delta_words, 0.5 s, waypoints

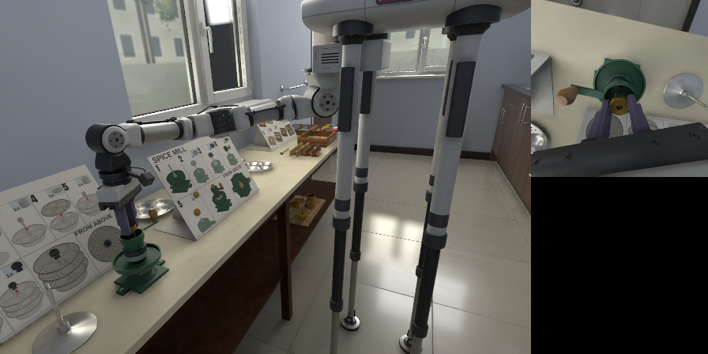R -359 359 640, 0 100 0, -6 0 -100, 26. Base. Camera 515, -2 36 93, 100 6 0

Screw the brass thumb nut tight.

R right 0 cw 63 close 26 B500500500
